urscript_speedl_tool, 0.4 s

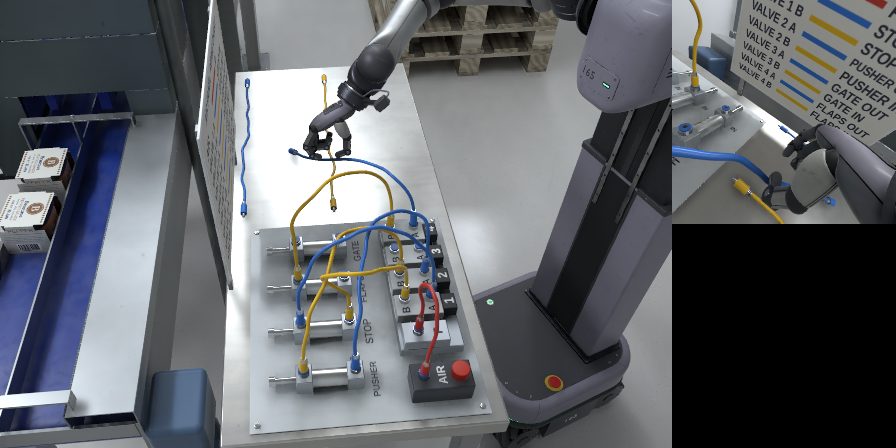R -20 789 915, 3 93 -36, -99 0 -11, 14, tips 14 21 91, 14 57 92, 6 36 62, -8 34 56. Base. Camera 893, -1 73 69, 100 1 0

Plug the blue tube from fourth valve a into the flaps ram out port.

speedl(in_tool([-0.112, 0.077, -0.031, 0.05, -0.36, -0.42]), a=5)
rq_move(212)
set_thumb([0.000, 0.000, 0.000])
set_index([0.000, 0.000, 0.000])
set_middle([0.000, 0.000, 0.000])
set_ring([0.000, 0.000, 0.000])
set_base([0.000, 0.000, 0.000])
